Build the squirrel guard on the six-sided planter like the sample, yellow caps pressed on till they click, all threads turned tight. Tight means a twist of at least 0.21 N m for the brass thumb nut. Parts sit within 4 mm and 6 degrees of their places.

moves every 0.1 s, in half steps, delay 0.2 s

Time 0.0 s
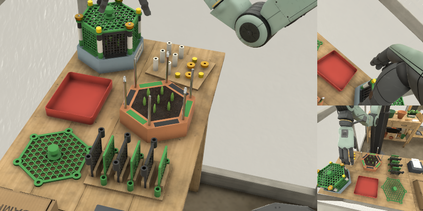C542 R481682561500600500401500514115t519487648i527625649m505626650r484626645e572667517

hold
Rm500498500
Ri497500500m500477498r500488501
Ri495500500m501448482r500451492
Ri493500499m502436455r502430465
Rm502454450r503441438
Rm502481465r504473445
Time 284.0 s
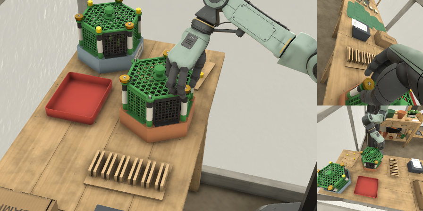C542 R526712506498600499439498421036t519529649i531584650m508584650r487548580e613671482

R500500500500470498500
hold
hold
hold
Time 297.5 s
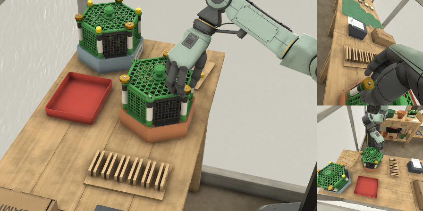C542 R527712506498600499434498425035t519529649i531583650m509583650r487549579e612671483

R500498498500476498500
hold
R502500500
hold
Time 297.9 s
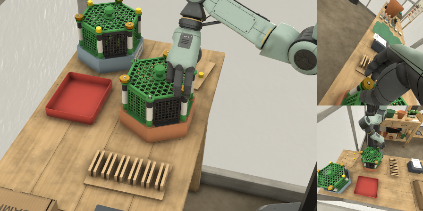C542 R526712506499600498469498405035t519529649i531583650m509583650r487549579e602667489

Rt500505500i500497500m500497500
R498502500t500506500i500495500m500495500
R500502498t500506500i500495500m500495500
Rt500504500i500495500m500495500
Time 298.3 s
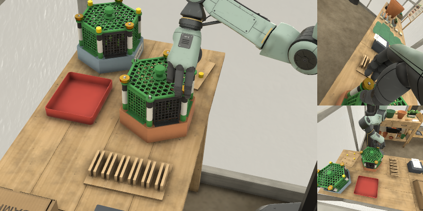C542 R527712506499600498469498405033t519530649i531583650m509583650r487549579e602667490

R502500500500502500500t500503499i499499500m500499500
R500500500500506500500t501508498i499498499m499498499r500500498
R500500500500518500500t502512496i499496498m499496497r500500496
R500500498500540500500m499495498
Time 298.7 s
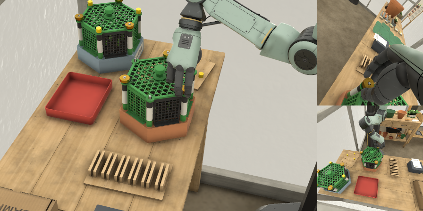C542 R527712506499600498468498405024t519535649i531577650m509578650r487549579e602667489

R502500498500562500500t501513497i499495499m500493498r500500497
R502498498500578500500t502517496i499493499m500492498r500500497
R502498498500586500500t502519495i499492498m500491497r500500497
R500500498500586502500t502517495i499493498m500492497r500501497
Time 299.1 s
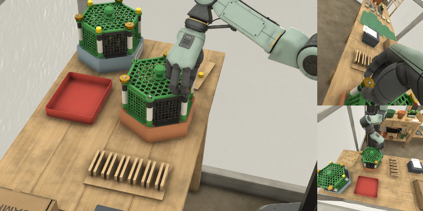C542 R526712506499600498442498419021t519537648i531576649m508577649r487549575e609670485

R500500498502580502500t502514496i499494498m500493498r500501497
R500500498502574502500t502512497i499496499m500494498r500501497
R500500498500568502500t502510497i499496499m500495498r500501497
R500500498500562500500t502509497i499497499
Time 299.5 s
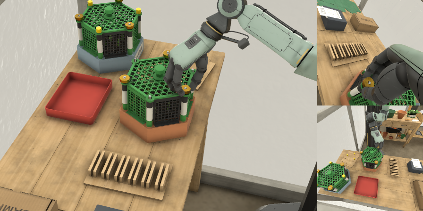C542 R527712506499600499405499469020t518537649i531576649m508577650r487549571e624673474

R500500500502558500500t502508498r500501498
R500500500502556502500t502509498r500501499
R500498500502556502500t502511497i499495499m500494498
R500498500500554500500t502512497
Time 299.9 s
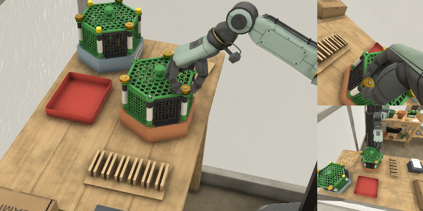C542 R527712506499600500402499517021t519537648i531576649m508577649r487551568e633673468

R500500500500554500500
R500500500500556500500t501511497
R500500500500558500500
R500500500500560500500
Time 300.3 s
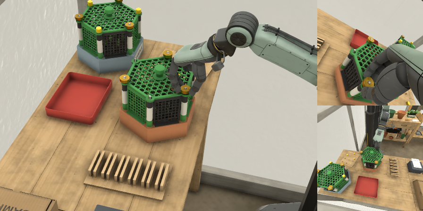C542 R527712505498600501418498557021t520537648i531576650m508577649r487551568e636673468

R500500500500564498500
R498500500500570498500
R500500500500578498500
R500500500500582498500t500510497m500495498
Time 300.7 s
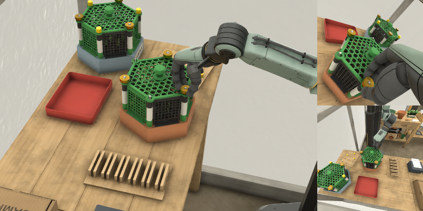C542 R527712505499600501452498588021t520537648i531576650m508577649r487551568e629673470

R500500502500580498500
R500500502500564498500
R502500500500544498500
R502498500500522500500t501512497
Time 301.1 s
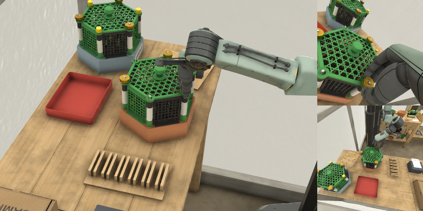C542 R526712505500600502511498599021t519536648i531576650m508577649r487551568e612672470

hold
hold
Rt501508498i499497499m500497499
R502500502498496498500t500502500i500499500m500499500
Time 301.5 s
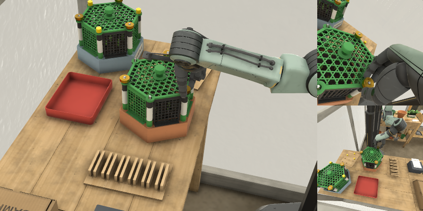C542 R526712505500600502532498595021t519536648i531576650m508577649r487551568e605670470

R502500502498484500500t500499500i500501500m500501500
R502498500500470500500
R502498500500444500500t500500499i500501500m500501500
R502500500500420500500t499500500i500501500m500501500
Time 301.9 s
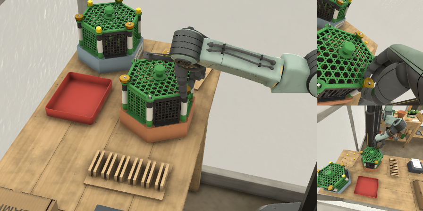C542 R526712505500600502527498596023t519535649i531576650m508577650r487551568e607671470

R504498499500414502500t499497500i500504500m500504500
R502498500500418502500t500494500i500506500m500505500r500498504
R500498500500426502500t500495500i500506500r500497507
R500500500500432502500t501498500i500503500r500497508
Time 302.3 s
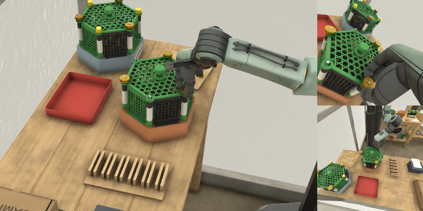C542 R527712505500600501468499595029t519533649i531580650m508581649r487551568e626673470

R500500500500436502500r500499507
R500498500501440504500i500499500r500500505
R500496500501442504500
R500498500500444502500
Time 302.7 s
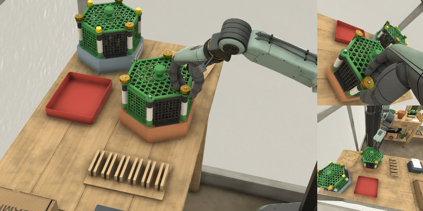C542 R527712505500600501430499571036t519529649i531584650m508583650r487548576e634673469

R498498502500446502500r500500501
R498500502498446500500
R498500500498444500500
R500500502500442500500
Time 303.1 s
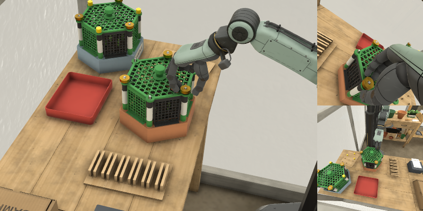C542 R527712505499600501406498535035t519529649i531583650m508583650r487548579e636673467

R502500502500440500500
R500498500500436500500
R498500500500430500500
R498500502500424500500
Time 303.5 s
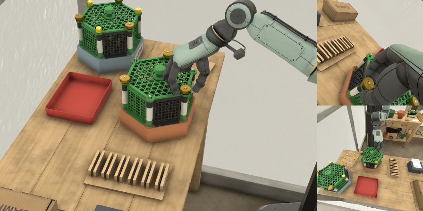C542 R527712506498600500400498490035t519529649i531583650m508583650r487548580e629673470

R500500502500418498500
R500500502500412498500
R498500500500414498500
R498500500500426498500
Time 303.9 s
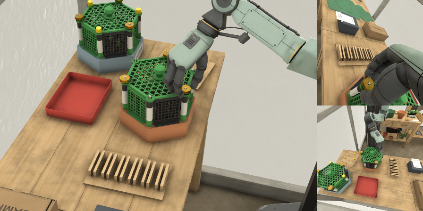C542 R527712506498600499422498437035t519529649i531583650m508583650r487548580e617672480

R500500500500448498500
R502500500500476498500
hold
hold
